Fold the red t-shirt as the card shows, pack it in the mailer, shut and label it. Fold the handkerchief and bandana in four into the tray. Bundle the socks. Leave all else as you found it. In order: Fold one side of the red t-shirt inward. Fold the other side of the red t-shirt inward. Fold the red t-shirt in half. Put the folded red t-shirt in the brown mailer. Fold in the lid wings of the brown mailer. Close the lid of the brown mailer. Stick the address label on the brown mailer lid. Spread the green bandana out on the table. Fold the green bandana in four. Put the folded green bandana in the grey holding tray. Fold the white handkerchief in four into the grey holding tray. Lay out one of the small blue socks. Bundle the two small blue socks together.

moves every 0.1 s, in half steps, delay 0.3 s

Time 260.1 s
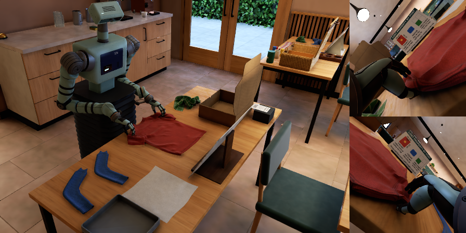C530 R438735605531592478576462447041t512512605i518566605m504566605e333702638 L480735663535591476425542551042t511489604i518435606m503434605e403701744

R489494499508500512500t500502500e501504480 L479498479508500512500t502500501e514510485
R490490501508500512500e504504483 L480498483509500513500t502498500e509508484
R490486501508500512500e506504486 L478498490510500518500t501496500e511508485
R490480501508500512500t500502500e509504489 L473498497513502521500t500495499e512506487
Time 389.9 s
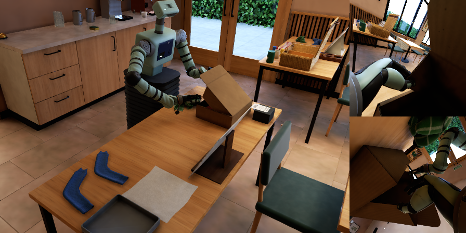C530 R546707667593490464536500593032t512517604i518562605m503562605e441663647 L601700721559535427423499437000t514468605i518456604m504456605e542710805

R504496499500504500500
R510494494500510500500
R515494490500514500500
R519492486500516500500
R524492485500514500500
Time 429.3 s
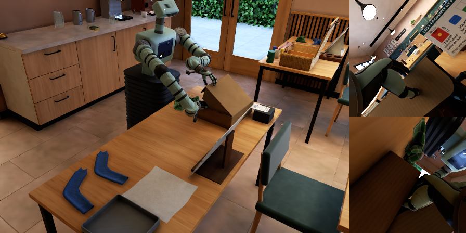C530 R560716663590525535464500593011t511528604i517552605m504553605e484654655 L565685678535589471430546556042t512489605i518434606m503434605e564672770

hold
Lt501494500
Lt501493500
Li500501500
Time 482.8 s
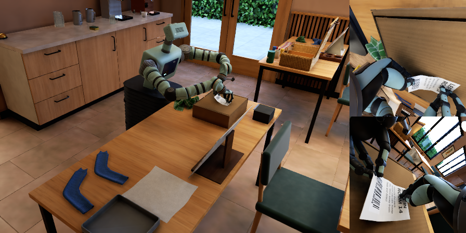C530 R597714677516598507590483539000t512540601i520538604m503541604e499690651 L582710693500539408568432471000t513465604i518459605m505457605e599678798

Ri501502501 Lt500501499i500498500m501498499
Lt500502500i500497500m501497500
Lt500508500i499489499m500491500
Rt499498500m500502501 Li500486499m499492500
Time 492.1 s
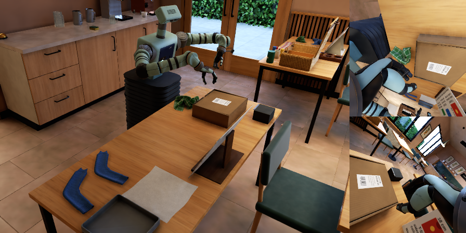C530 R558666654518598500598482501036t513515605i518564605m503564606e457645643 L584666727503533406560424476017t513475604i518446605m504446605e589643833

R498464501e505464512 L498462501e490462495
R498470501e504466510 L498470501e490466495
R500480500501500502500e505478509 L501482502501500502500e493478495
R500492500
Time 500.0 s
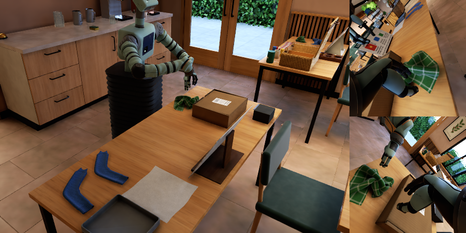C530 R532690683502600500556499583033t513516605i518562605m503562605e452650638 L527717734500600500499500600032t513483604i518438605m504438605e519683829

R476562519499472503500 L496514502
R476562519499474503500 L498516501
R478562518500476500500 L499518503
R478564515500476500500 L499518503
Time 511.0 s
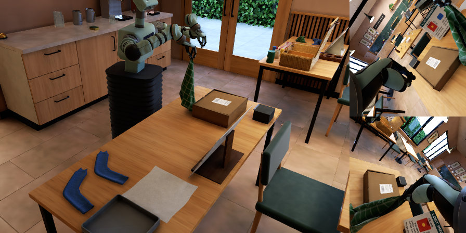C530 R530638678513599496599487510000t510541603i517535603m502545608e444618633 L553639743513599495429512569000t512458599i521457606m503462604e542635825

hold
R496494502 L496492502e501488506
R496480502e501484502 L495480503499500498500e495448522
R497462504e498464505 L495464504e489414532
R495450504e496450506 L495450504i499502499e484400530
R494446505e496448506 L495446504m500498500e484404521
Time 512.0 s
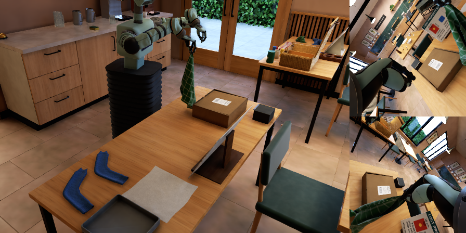C530 R529627678513599496599487510000t510541603i517535603m502545608e443605635 L552627744514599495429513569000t512458599i521458605m503462604e539608833

R500474500e499468503 L501474502i500501500e490454507
R498486501e499476503 L499486503e496466506
Le497486504
hold
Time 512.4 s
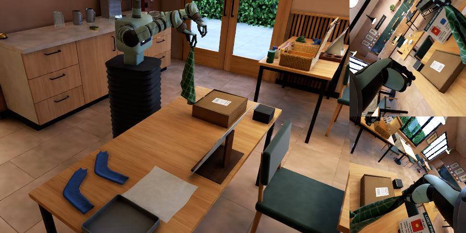C530 R530619678513599496599487510000t510541603i517535603m502545608e442596636 L553619743513599495429513569000t512458599i521458605m503462604e536595835

hold
hold
hold
hold
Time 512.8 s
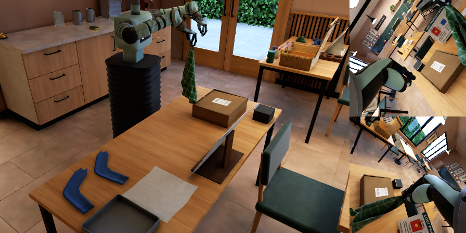C530 R530619677513599496599487510000t510541603i517534603m502545608e442595636 L553619744513599495429513569000t512458599i521458606m503462604e536593835

B500497499
R497496504 B501489496
B502479491
B502469487
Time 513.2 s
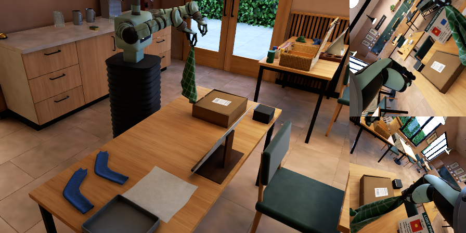C530 R530618677513599496599487510000t510541603i517534603m502545608e441595635 L553619743513599495429513569000t512458599i521458606m503462604e535593835

B503460483
B504452479
B504445477
B504440475
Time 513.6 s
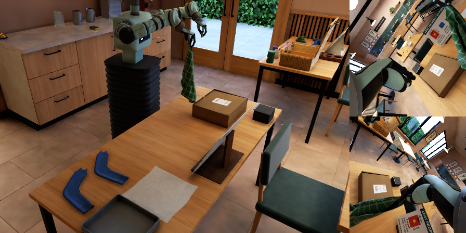C530 R525618665513599495599488507000t510541603i517534603m502545608e432595622 L550619730513599494431513572000t512458599i521458606m503462604e535593817

L497496502 B504437473
B504435472
B504435472
B504436473
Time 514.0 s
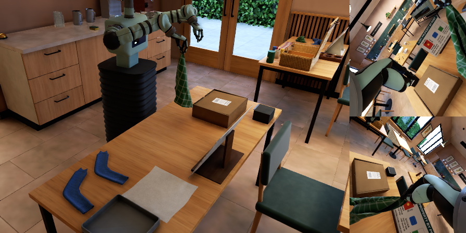C530 R507618629512599494599487498000t510541603i517534602m502545608e414595597 L537619692513599493438513577000t512458599i521458606m503462604e531593785

B504439475
B504445477
B503452479
B503459483
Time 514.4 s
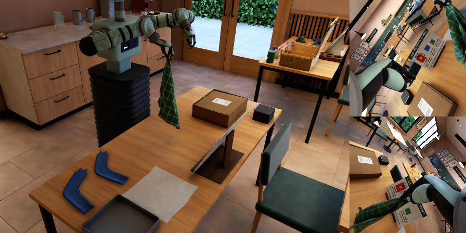C530 R486619595512599494599487490000t510541603i517534602m502545608e392595572 L522619655512599493444513582000t512458599i521458606m503462604e524593749

B503468487
R502494509498500501500 B502478491
B501489495
Lt496504502
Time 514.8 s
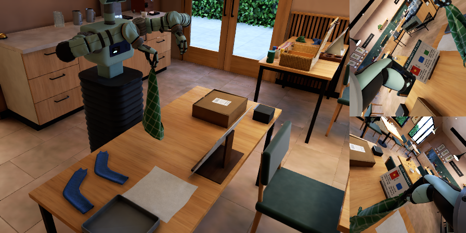C530 R472618575512599493598487485000t510541603i517534602m502545608e377595557 L510618633512599492449513585000t512458599i521458606m503462604e518593727

hold
hold
R497498500 Li499502499
hold
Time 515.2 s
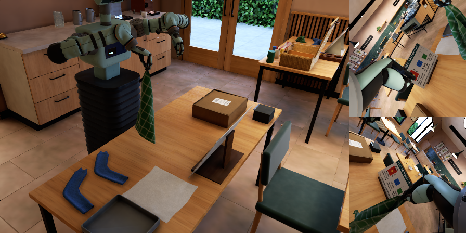C530 R470618572511599492598488484000t510541603i517534602m502545608e375595555 L509619630512599492450513586000t512458599i521458606m503462604e517593724

hold
Li499501500
Lt496504501
hold
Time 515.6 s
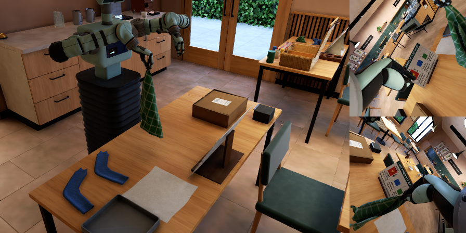C530 R470618572511599492598488484000t510541603i517534602m502545608e374595555 L509619630512599492450513586000t512458599i521458605m503462604e517593723

hold
hold
hold
hold
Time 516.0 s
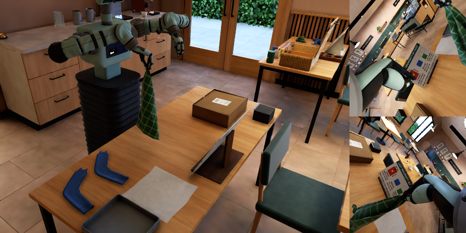C530 R470618572511599492598488484000t510541603i517534602m502545608e374595555 L509619630512599492450513585000t512458599i521458606m503462604e517593723

hold
hold
hold
Li500501500
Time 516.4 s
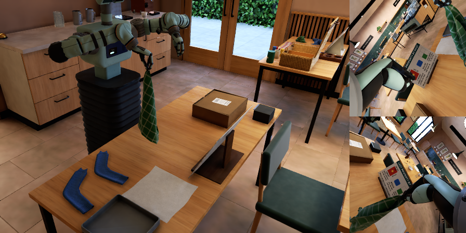C530 R470618572511599492598488484000t510541603i517534602m502545608e374595555 L509619630512599492450513585000t512458599i521458606m503462604e517593723

hold
hold
hold
hold
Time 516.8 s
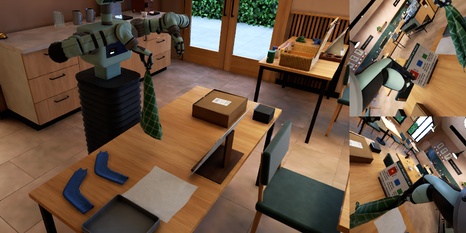C530 R470618572511599492598488484000t510541603i517534602m502545608e374595555 L509619630512599492450513585000t512458599i521458606m503462604e517593723

hold
hold
hold
Lt495504501
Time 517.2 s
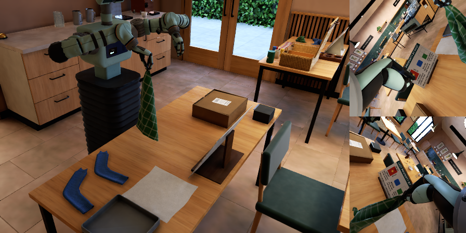C530 R470618572511599492598488484000t510541603i517534602m502545608e374595555 L509619630512599492450513585000t512458599i521458606m503462604e517593723

hold
hold
hold
hold
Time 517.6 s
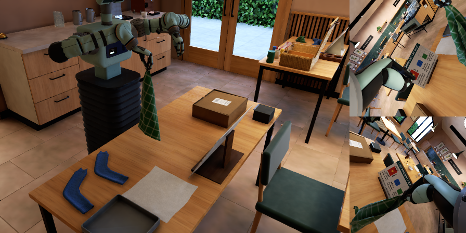C530 R470618572511599492598488484000t510541603i517534602m502545608e374595555 L509619630512599492450513585000t512459599i521458606m503462604e517593723

hold
hold
hold
hold
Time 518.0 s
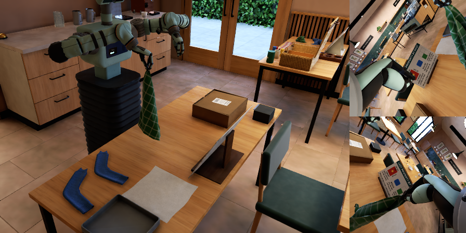C530 R470618572511599492598488484000t510541603i517534602m502545608e374595555 L509619630512599492450513585000t512459599i521458606m503462604e517593723

hold
hold
hold
hold
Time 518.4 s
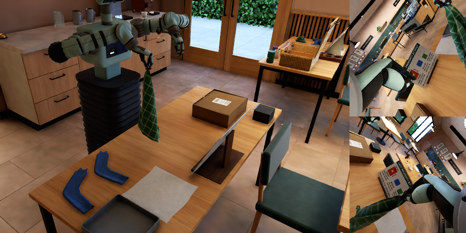C530 R470618572511599492598488484000t510541603i517534602m502545608e374595555 L509619630512599492450513585000t512459599i521458606m503462604e517593723

hold
hold
hold
hold
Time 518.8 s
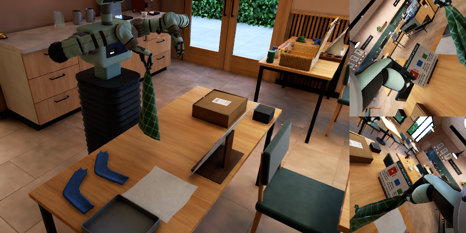C530 R470618572511599492598488484000t510541603i517534602m502545608e374595555 L509619630512599492450513585000t512459599i521458606m503462604e517593723

hold
hold
Li501500500
hold
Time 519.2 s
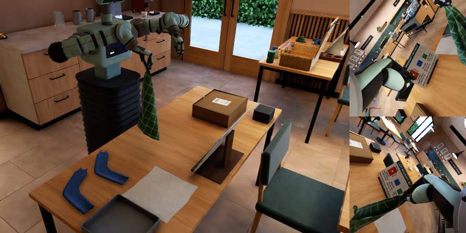C530 R470618572511599492598488484000t510541603i517534602m502545608e374595555 L509619630512599492450513585000t512459599i521458606m503462604e517593723

hold
hold
Li499500500
hold
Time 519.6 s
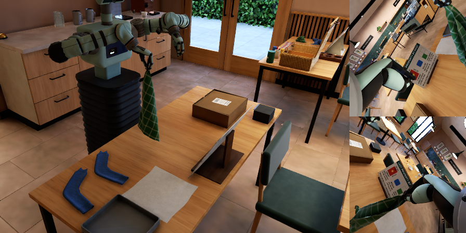C530 R470618572511599492598488484000t510542603i517534602m502545608e374595555 L509619630512599492450513585000t512459599i522458606m503462604e517593723

hold
hold
hold
hold
hold
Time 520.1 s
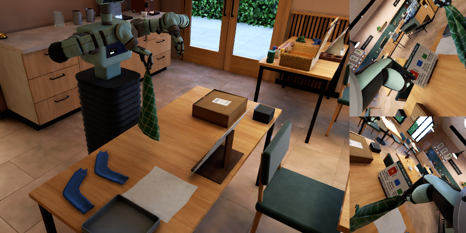C530 R470618572511599492598488484000t510542603i517534602m502545608e374595555 L509619630512599492450513585000t512459599i521458606m503462604e517593723

hold
hold
hold
hold
hold
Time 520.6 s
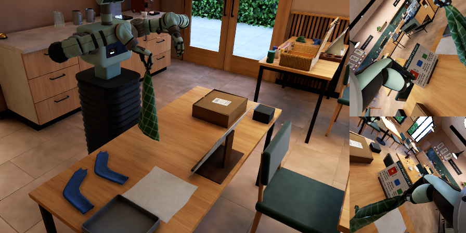C530 R470618572511599492598488484000t510542603i517534602m502545608e374595555 L509619630512599492450513585000t512459599i521458606m503462604e517593723

R500498506500496500500 L502508511495498504500t495504500i501500500m499498500
R501498507500492500500 L507522520489494509500t495510502i501496501m499493501
R505496512498488501500 L511536530486492515500t495520503i500487503m499485502
R509496516498484501500 L515546538482490519500t495525502i500482502m499481502
R510496520498480501500 L516556539477488523500t498519502i500488501m500487500
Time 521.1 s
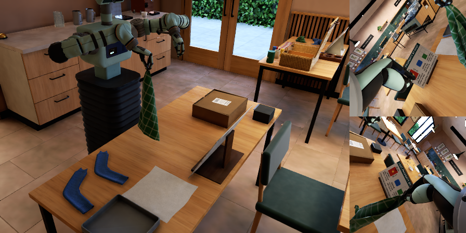C530 R470619573511599493598488487000t510542603i517534602m502545608e374596555 L510621632508599488447514584000t512459598i522457606m503462603e517596727

R510496520500476503500 L512562538476488524500t501509501i500489500m501492500
R511498522498476504500 L508564533477488525500i499492499m501496500
R513498523497476503500i497484489 L504564529476486527500t502500501
R513498523498476501500 L501564523474486525500t502499501i498496498
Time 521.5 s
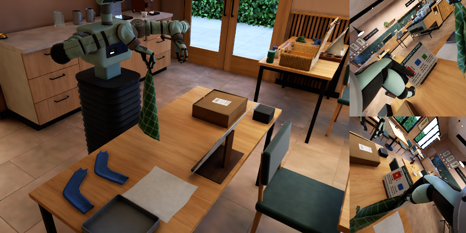C530 R472618576511599494599489502000t510542603i517534602m502546608e377597555 L513634639494596473438518576026t508482602i521445608m502444605e516608741

R513498523500476503500 L497566518476488524500t502499501i498501498
R512498526500474503500 L496566514476488524500t502499501m500499500
R515498529498474501500 L492564509477486525500
R516498531498474501500t507530481 L487564503477486525500t501499501
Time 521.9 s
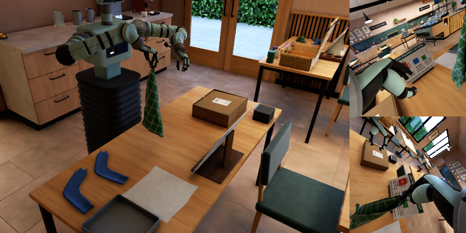C530 R476619581509599494597492521000t510542603i517533602m502546608e383599555 L513649643479586454427518566030t510482603i519438607m503441605e512621753

R518498532500474503500 L485564498476486524500
R519496534500474503500 L479564492476486524500
R520496535497472503500 L475564487476488524500i499500499m501500500
R520498538497472503500 L473564481476488524500t501500500
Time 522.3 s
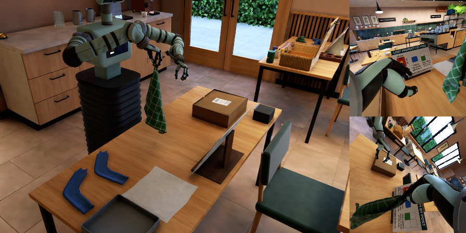C530 R480619588508600496591494540000t510542603i517533602m502546609e391600556 L511663644469571437418513555028t512481604i519440606m503441605e504638759

R522498540500472503500 L469564477477486523500
R522498537500474503500 L468558475479486521500
R519498534498476501500 L469550474482488519500
R514498528498482501500 L475538477485492513500
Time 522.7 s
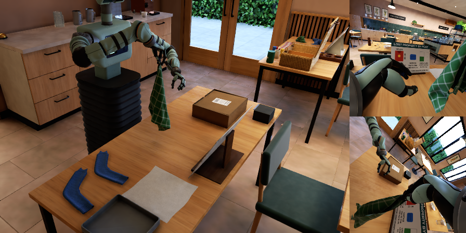C530 R485619596507600496581497559000t510543603i517533602m502546609e401601559 L505677639464552422411506545028t512481604i518441605m504440605e490659757

R510498520500488500500t507528482 L480526483489494509500
R505498512500494500500 L488512492494496505500
hold
L498498501
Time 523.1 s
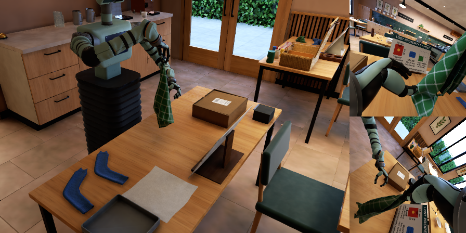C530 R489619602506600496571498570000t510544602i517533602m502546609e408602562 L500686634465539415408501539028t513481604i518440605m504440605e477672752

hold
hold
hold
L499496498
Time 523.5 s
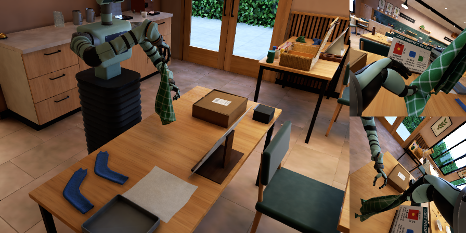C530 R489619603506600496571499571000t510544602i517533602m502546609e409602562 L499687633465537414408500538028t513481604i518440605m504440605e476672752

R497496500
hold
hold
hold
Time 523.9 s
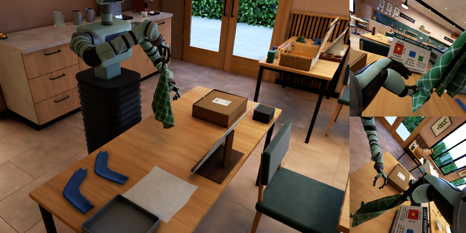C530 R489619602506600496571499571000t510544602i517533602m502546609e409602562 L499687633465537414408500538028t513481604i518440605m504440605e476673751

hold
hold
hold
hold
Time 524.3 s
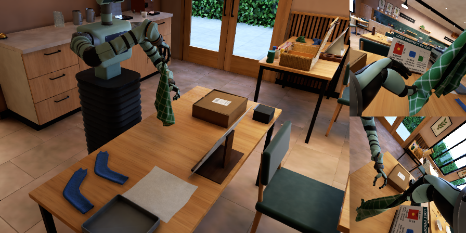C530 R489619602506600496571499571000t510544602i517533602m502546609e409602562 L499687633465537414408500538028t513481604i518440605m504440605e476673751

hold
R496498501
hold
hold
